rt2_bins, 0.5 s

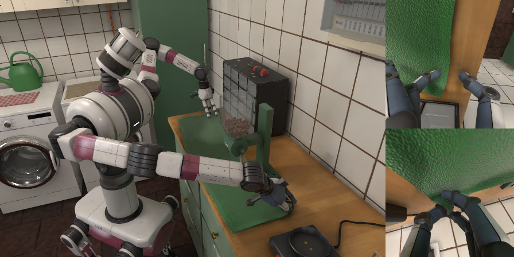R 826 12 913, 41 52 -75, -62 76 19, 0, tips 0 -4 145, 23 -6 143, 0 13 149, -23 -6 143. L 246 583 902, 10 0 -100, -69 72 -7, 35, tips 0 27 145, 23 -102 130, 0 -26 146, -23 -103 129. Camera 920 -774 1640, -43 76 -49, 88 47 -6

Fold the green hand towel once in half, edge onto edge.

0 128 128 128 128 128 128 255 128 128 128 128 128 128 128 128 128 128 128 128 90 92 140 105 150 127 185 128 128 128 128 128 128 128 128 128 128 128 128
